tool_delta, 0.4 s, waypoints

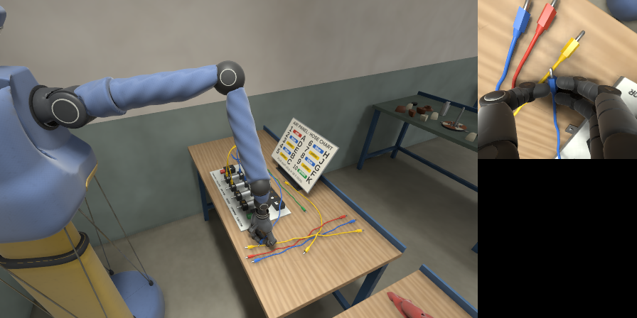R 86 991 732, 1 100 -1, -72 1 69, 7, tips 0 -23 159, 15 7 161, -15 6 160. Base. Camera 1847, -1 57 82, 100 2 0

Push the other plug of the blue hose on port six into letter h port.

R500501491500500500493t500507498i500496498m500497498 B500501500
